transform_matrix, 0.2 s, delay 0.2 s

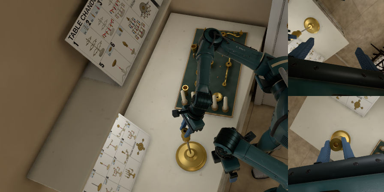R 496 -113 332, 44 10 -89, 20 -98 -1, 29. L 399 122 520, 0 0 -100, 0 100 0, 110. Base. Camera 525 443 1626, 7 -52 -85, -95 22 -21
right matrix: 0.875 0.204 0.440 0.496 0.177 -0.979 0.101 -0.113 0.451 -0.011 -0.892 0.332; gripper: 0.029
left matrix: -1.000 -0.001 0.000 0.399 -0.001 1.000 -0.001 0.122 0.000 -0.001 -1.000 0.520; gripper: 0.110
base: 0.000 0.000 0.000

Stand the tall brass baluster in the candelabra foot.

right matrix: 0.879 0.204 0.432 0.496 0.173 -0.979 0.109 -0.111 0.445 -0.021 -0.895 0.323; gripper: 0.000
left matrix: -1.000 -0.001 0.000 0.398 -0.001 1.000 -0.001 0.122 0.000 -0.001 -1.000 0.520
